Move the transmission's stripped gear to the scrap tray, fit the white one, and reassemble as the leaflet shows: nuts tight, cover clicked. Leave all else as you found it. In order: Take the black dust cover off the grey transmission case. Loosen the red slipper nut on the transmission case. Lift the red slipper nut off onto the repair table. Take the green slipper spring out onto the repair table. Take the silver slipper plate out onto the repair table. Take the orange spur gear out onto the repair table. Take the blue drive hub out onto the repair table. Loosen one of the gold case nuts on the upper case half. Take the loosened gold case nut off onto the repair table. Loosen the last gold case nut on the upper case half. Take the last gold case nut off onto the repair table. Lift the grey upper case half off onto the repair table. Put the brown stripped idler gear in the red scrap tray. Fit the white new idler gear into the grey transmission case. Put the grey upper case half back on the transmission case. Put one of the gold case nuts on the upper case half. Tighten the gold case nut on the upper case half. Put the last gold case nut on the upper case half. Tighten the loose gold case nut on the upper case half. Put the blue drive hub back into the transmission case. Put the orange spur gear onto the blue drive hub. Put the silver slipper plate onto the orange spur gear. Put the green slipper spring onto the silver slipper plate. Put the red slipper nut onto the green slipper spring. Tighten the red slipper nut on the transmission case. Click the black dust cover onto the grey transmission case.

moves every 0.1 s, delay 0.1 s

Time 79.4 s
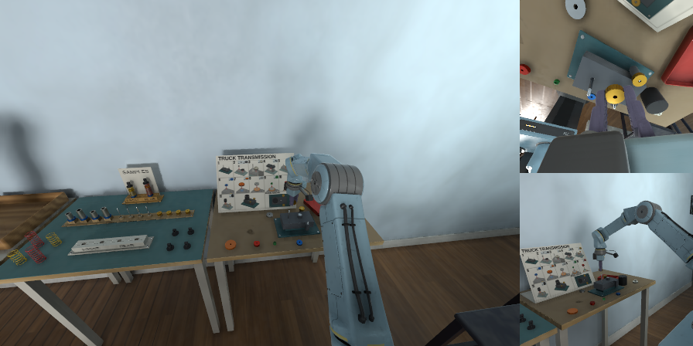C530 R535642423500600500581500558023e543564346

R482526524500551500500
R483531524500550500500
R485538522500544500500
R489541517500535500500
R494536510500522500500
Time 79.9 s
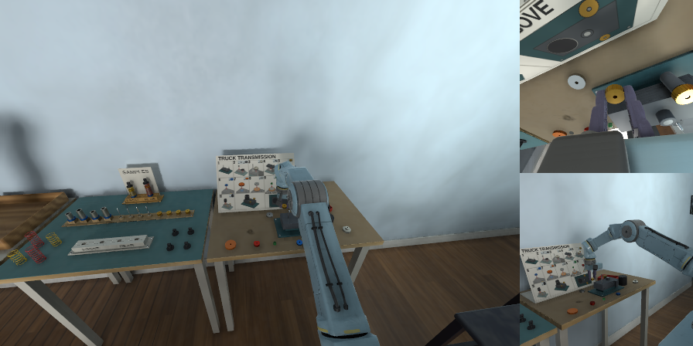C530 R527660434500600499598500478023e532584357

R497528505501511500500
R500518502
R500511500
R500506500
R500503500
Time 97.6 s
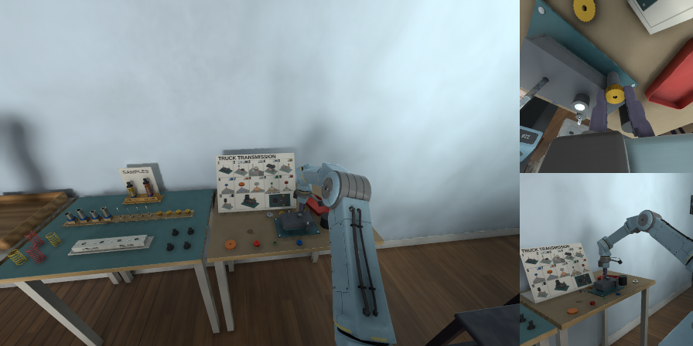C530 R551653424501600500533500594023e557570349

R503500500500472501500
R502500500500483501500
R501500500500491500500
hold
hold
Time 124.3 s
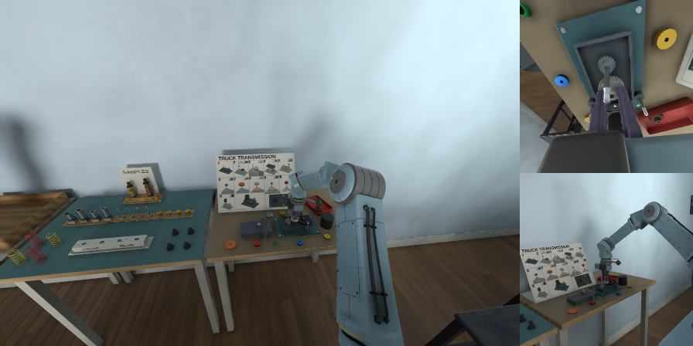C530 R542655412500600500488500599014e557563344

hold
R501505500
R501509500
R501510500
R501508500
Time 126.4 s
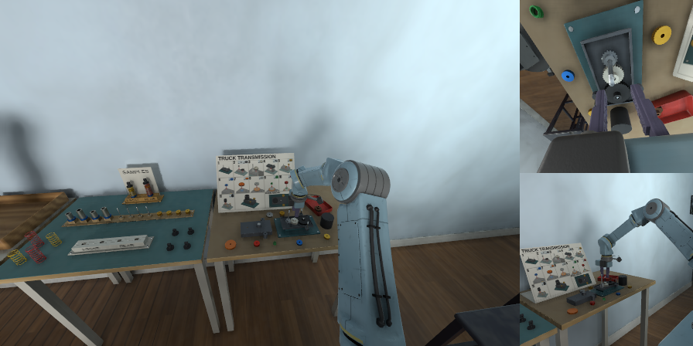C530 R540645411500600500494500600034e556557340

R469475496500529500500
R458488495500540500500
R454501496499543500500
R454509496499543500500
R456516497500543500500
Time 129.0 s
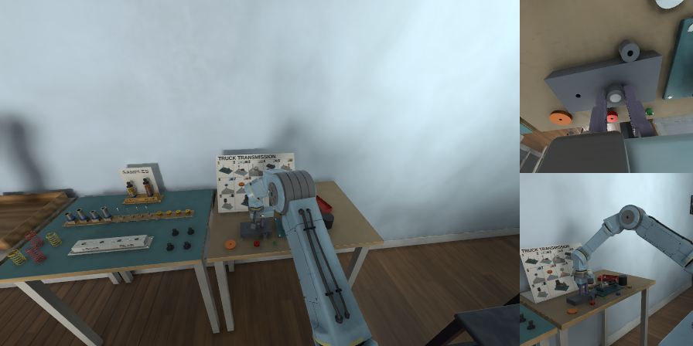C530 R496663408500600500599500512022e519567344

hold
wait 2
R501495500
R501487500
R501474500
R504464500
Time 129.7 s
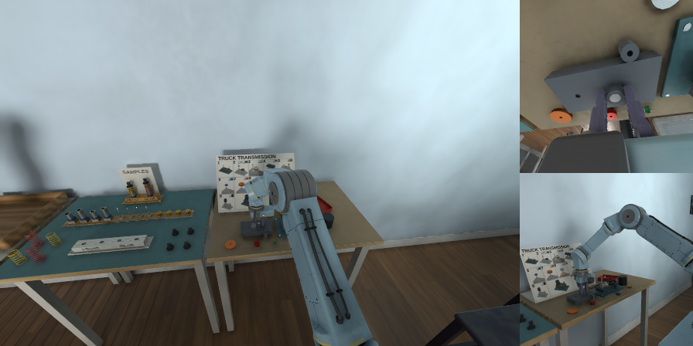C530 R496659408500600500599500512022e520564342

R513455502
R522451503
R533454505
R541462505
R548471507
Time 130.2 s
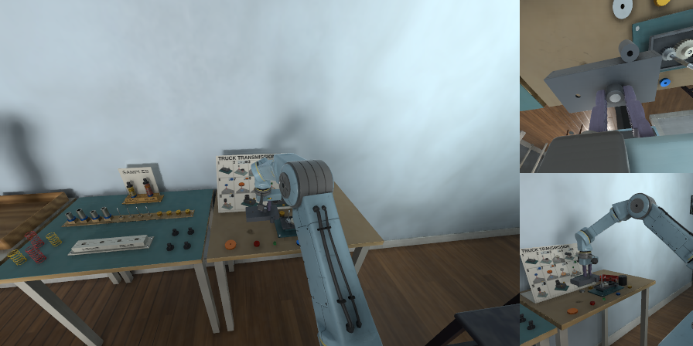C530 R508635409500600500599500512022e529553336

R552478507
R557489507
R556499507
R548511506
R536520505
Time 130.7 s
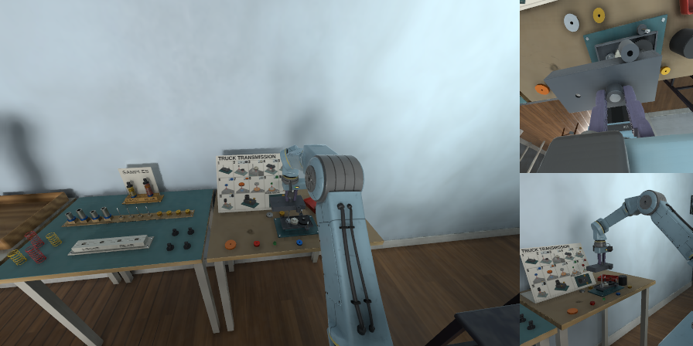C530 R536629413500600500599500512022e542552336

R522524503
R509521501
R501514500
R500509500
R500504500
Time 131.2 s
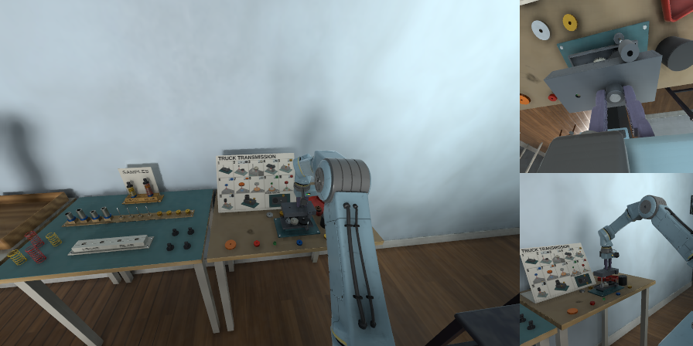C530 R545639414500600500599500512022e546556339

R500502500
hold
R500501500
hold
hold
hold
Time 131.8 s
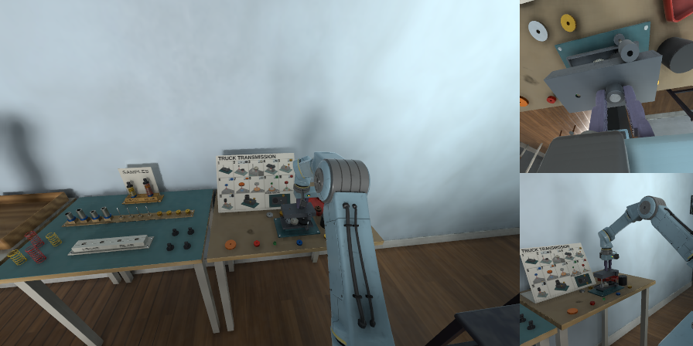C530 R545640414500600500599500512022e546556340

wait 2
R499501500
R499502500
R499504500
R499506499500501500500
R500508499
R500508500
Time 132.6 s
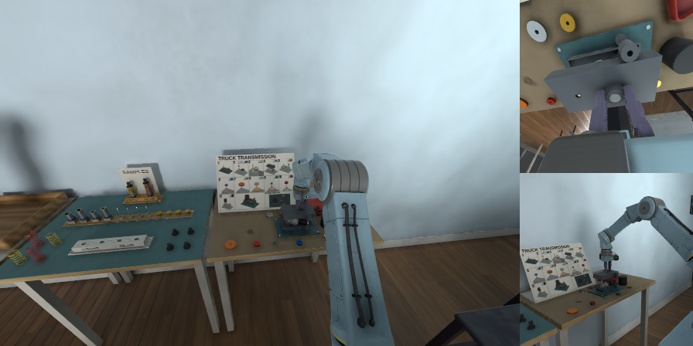C530 R544642414500600500599500512022e545557340

R500507500
R500506500
R500504500
R500505501
hold
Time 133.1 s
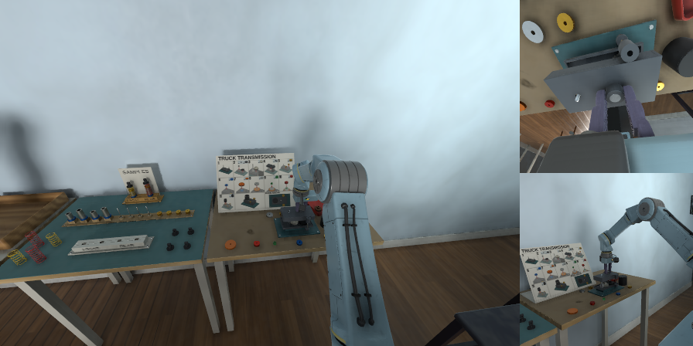C530 R544645414499600500599501512022e546558341

hold
R501500501
R501498501500499499500
hold
R500501500
R500504500
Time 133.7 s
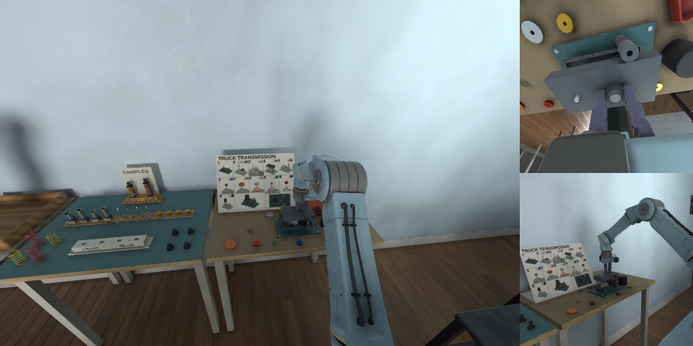C530 R544644414500600500599500513022e545558341

R500504500
R500502500
hold
hold
hold
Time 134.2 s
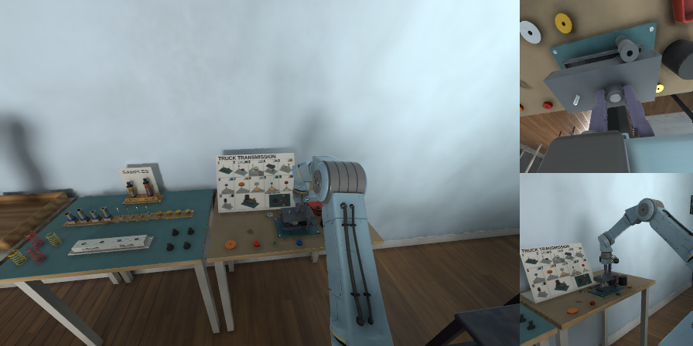C530 R544646414500600500599500513022e545558341

R500502500
R500505500
R500506500
R500506500
R500505500
R500504500
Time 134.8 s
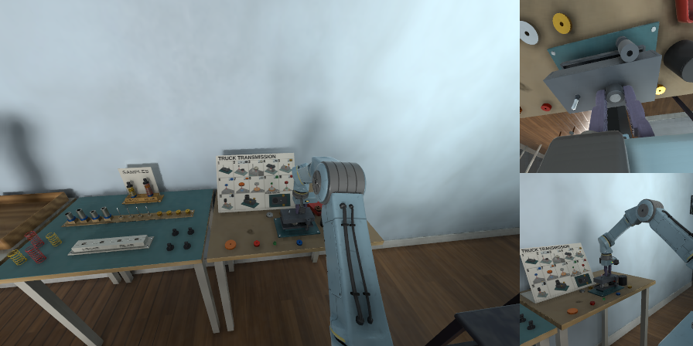C530 R544649414500600500599500512022e545559342

R500502500
hold
hold
R500506500
R500512500
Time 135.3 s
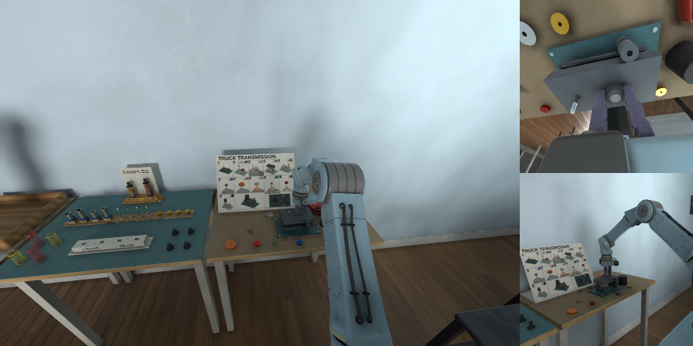C530 R544649414500600500599500512022e545560343

R500512500
R500507500
R500504500
R500503500
hold
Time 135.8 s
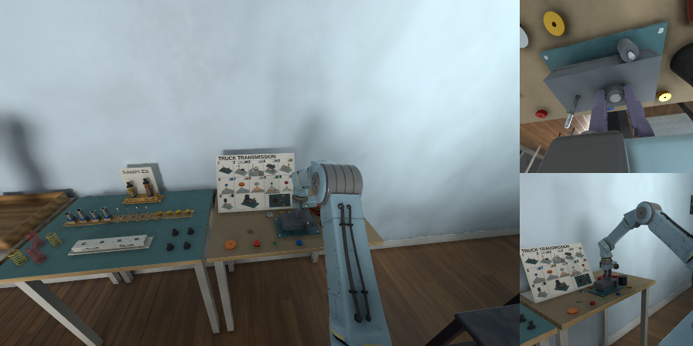C530 R544654414501600500599499513022e545561344

hold
R500501500500500501510
R500500500500500501507
hold
hold
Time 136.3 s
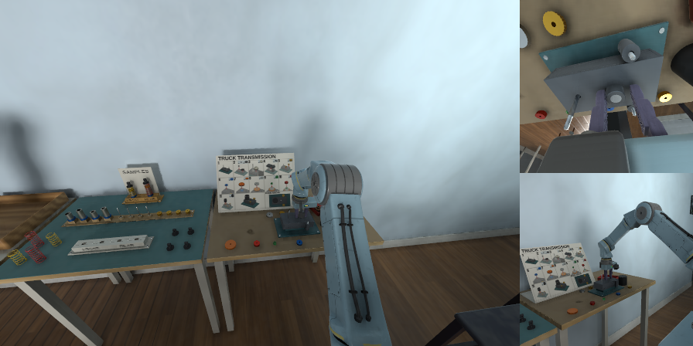C530 R544654414500600500599500513030e546561344

R499497500500501500504
R498491500
R498484499500499500500
R500478498500497500500
R507478494500491500500
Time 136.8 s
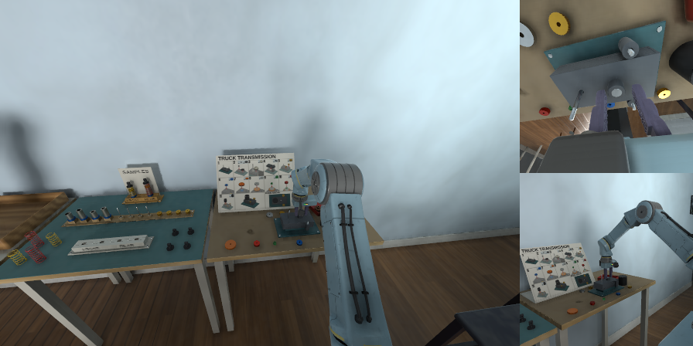C530 R544649414500600500599500513034e545558342

R517485487500481500500
R528495479500469500503
R537504472500459500500
R543513469499455500500
R545520469499453500500
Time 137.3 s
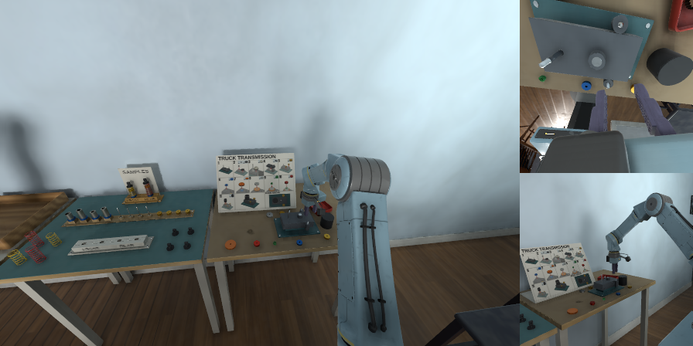C530 R557646404500600500579500561037e559551334

R540526473500458501500
R532528479500467501500
R521527487500478500500
R510523494500490500500
R503515498500497500500
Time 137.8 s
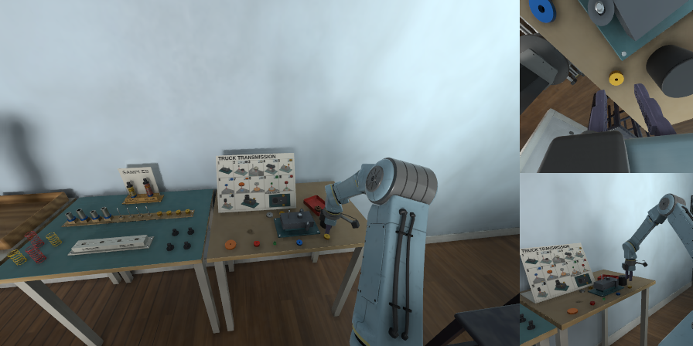C530 R574659393500600499530501595036e573555332

R501508499
R500503500
R500501500
hold
hold
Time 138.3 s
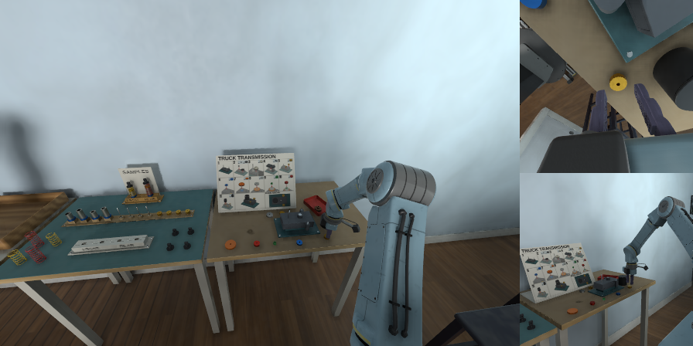C530 R575663392500600499529501596037e574556333

R500503501
R500507501
R501511500
R501513500
R500512501
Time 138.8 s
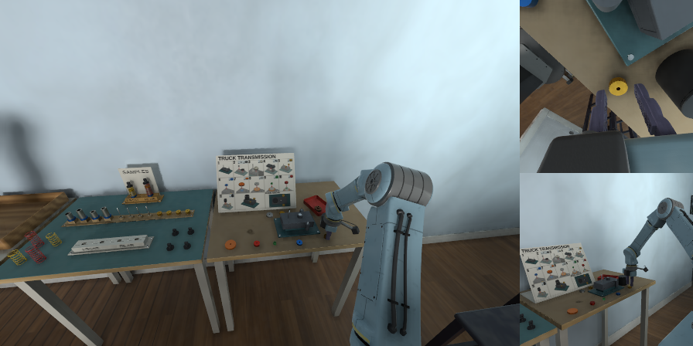C530 R575667392500600499529501596036e574558335

R500509503501500500463
R501504503
R501501502
R501500501
R500500501
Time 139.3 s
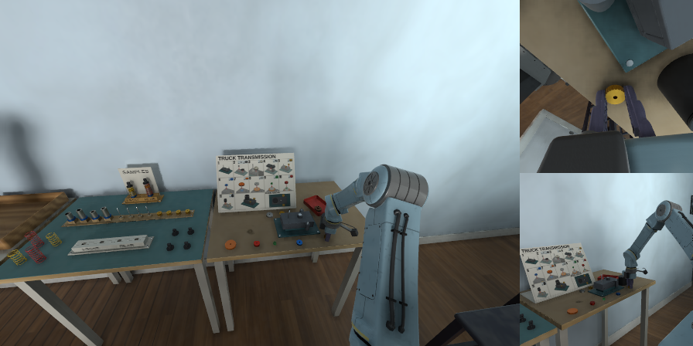C530 R575669394500600500529500596023e575560337

hold
hold
R500495500
R500488501500499500500
R498477504500494500500
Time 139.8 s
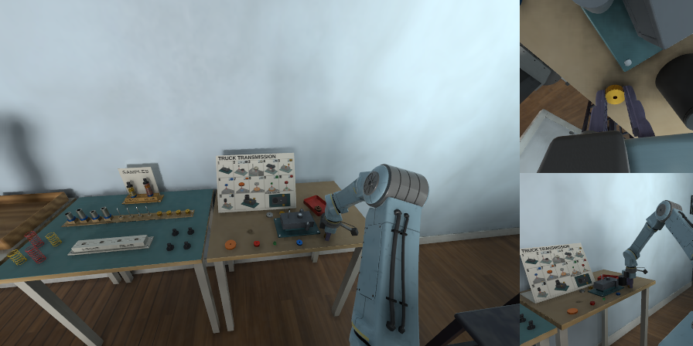C530 R575667394500600500528500596023e574559336

R495469508499488500500
R489464516499475500500
R483465524500463500500
R480472530500456500500
R479480533500452500500
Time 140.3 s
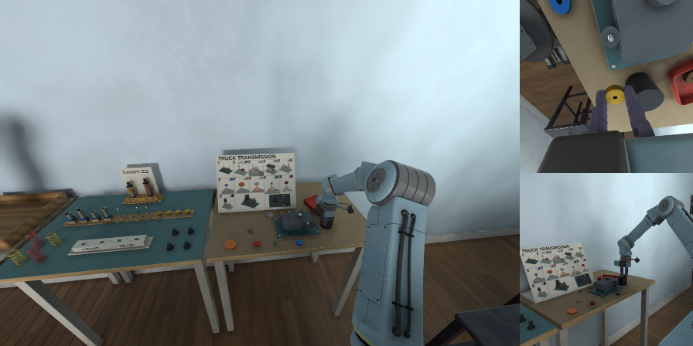C530 R567648406500600499467501594023e573557334

R479489535500451500500
R478493535500451500500
R479498532500454500500
R481501529500459500500
R486505523500469500500
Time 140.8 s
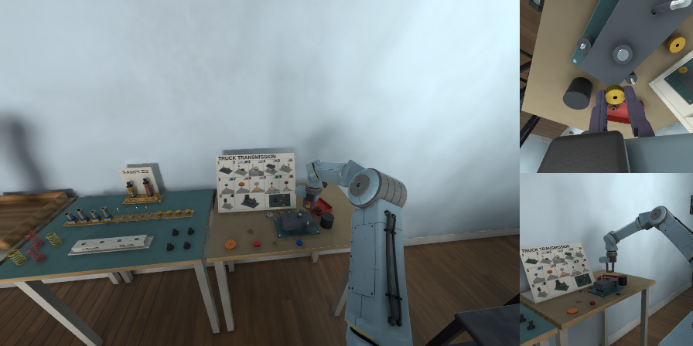C530 R557646421501600499410501544023e569569346

R490507516500479500500e503522512
R495507508501489500500e508516507
R499506503
R499504500
R500503499
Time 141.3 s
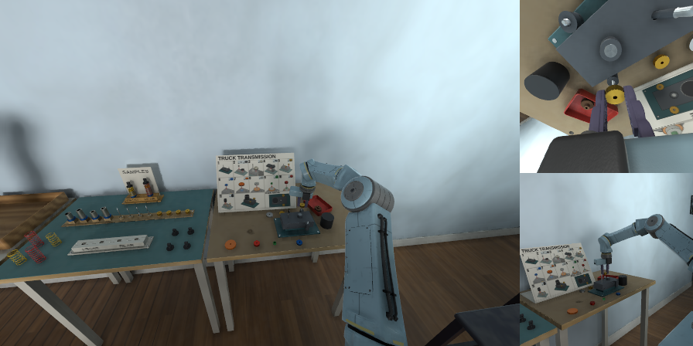C530 R554649426501600500403501525023e570576349

R501503500
hold
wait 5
R500501499
R500502499
R500503499
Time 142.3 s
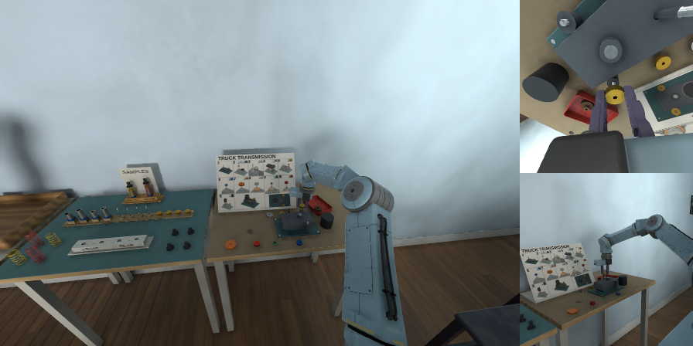C530 R554650426501600500403501526023e571576349

R500504500
R500504500
R500504500
hold
hold
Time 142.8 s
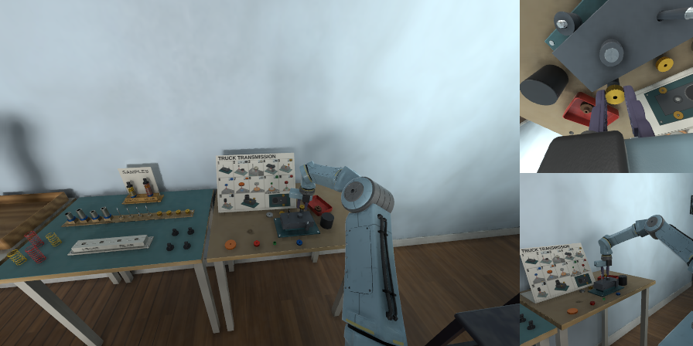C530 R554652426501600500403501526023e571577350

hold
R500502500
R500504499
R500504499
R500502499499502500500
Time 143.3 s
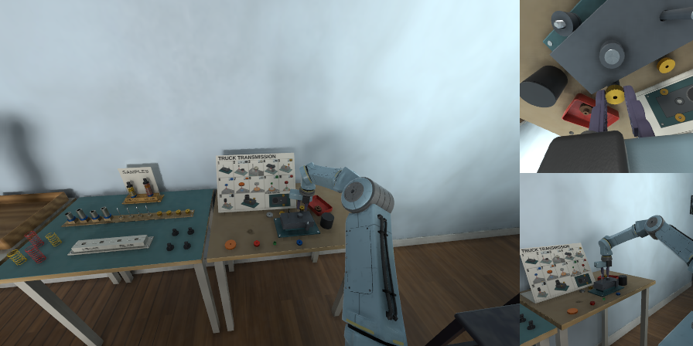C530 R554653426501600501403501526023e571577350

R500501498499512500500
R499501497500523500500
R498501496500536500500e486489498
R497501495500546500500e478485498
R496501495500551500500e481487498
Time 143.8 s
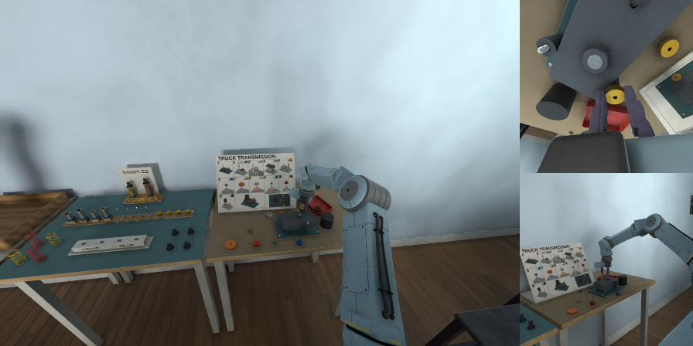C530 R554653424500600500428500570023e566574349

R496501496500553500500e485492499
R495501497499554500500e486495500
R495501498499553500500e486495499
R495501499500554500500
R495501500500556500500
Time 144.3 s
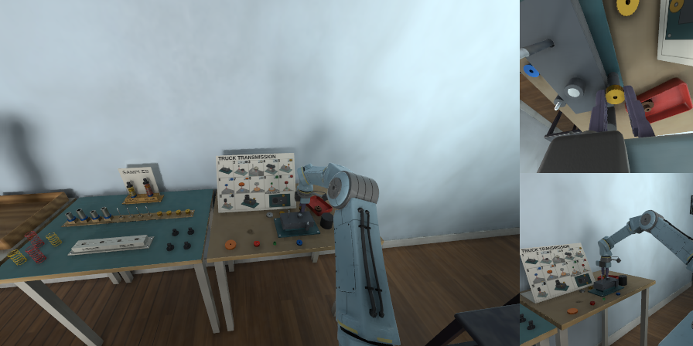C530 R551654424500600500518500598023e558571349

R495501501500557501500
R496501502500557501500
R496501503499556500500
R497501503499556500500
R498501504499556500500
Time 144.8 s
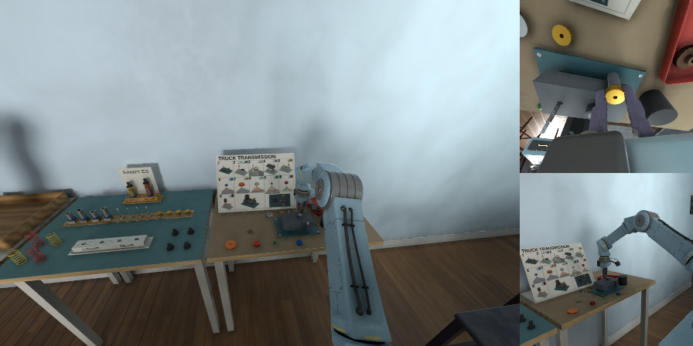C530 R549654426500600500597500525023e549571350

R500501504499557500500
R501501504499557500500
R502501504500556501500
R503501503500556501500
R503501502499556500500
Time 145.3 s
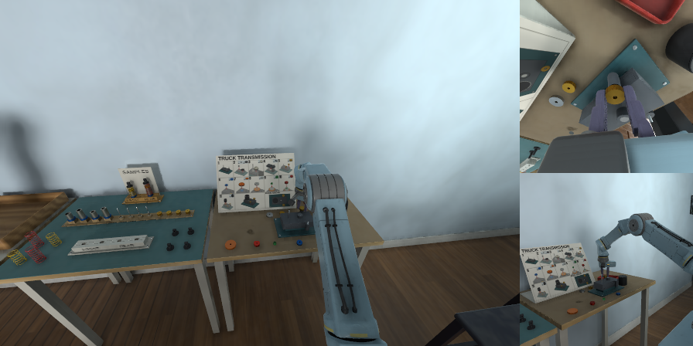C530 R550654428500600501577500437023e541574352

R504501502499557501500
R505501501500557501500
R505501500500556500500
R505501499500557500500
R505501497500556500500
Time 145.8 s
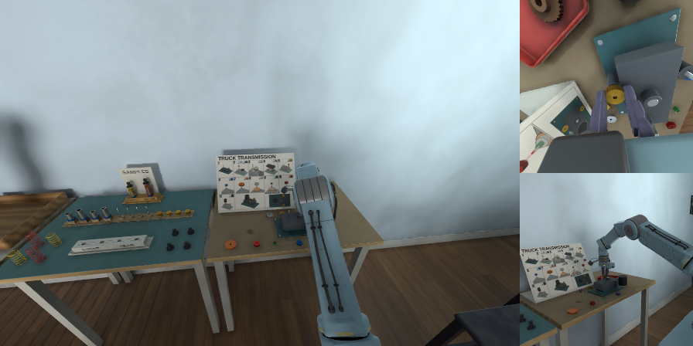C530 R552654429500600501484501401023e535577353

R505501496500556500500
R504501495500556500500
R504501494500557500500
R503501494500556500500
R502501493500556500500
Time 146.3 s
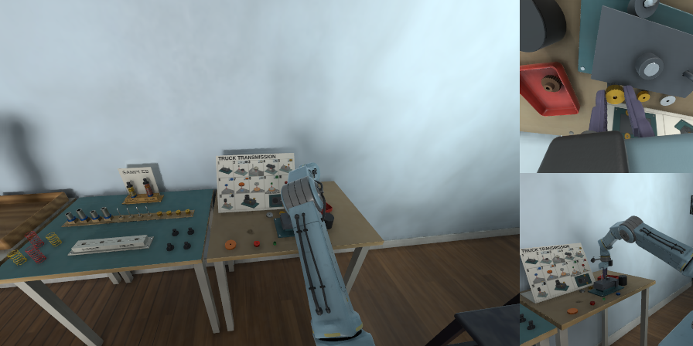C530 R554654427500600500406501465023e528579354

R501501494500550500500
R500501495500540500500
R500501496500529500500
R500501497500519500500
R500501498500511500500
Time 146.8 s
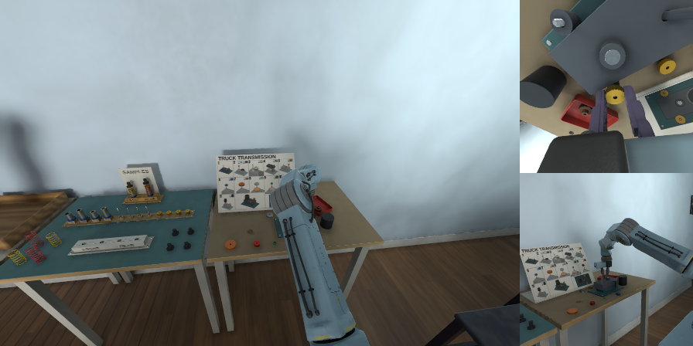C530 R554654426500600500405500530023e522581353

R500501498
hold
hold
R503501500500486500510
R505500502500471500500
